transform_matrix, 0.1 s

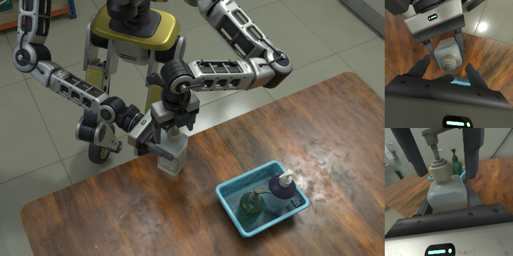R 376 279 102, 23 97 -10, 97 -23 0, 65. L 374 269 160, 0 0 -100, -71 71 1, 85. Camera 1004 425 1042, -60 -10 -80, -27 96 8
right matrix: 0.024 0.972 0.232 0.376 0.098 -0.233 0.967 0.279 0.995 -0.001 -0.101 0.102; gripper: 0.065
left matrix: -0.705 -0.709 -0.003 0.374 -0.709 0.705 0.004 0.269 -0.001 0.005 -1.000 0.160; gripper: 0.085

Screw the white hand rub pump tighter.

right matrix: 0.023 0.972 0.233 0.376 0.096 -0.234 0.967 0.279 0.995 0.000 -0.099 0.101; gripper: 0.054
left matrix: -0.903 -0.430 -0.001 0.373 -0.430 0.903 0.005 0.268 -0.001 0.005 -1.000 0.159; gripper: 0.057
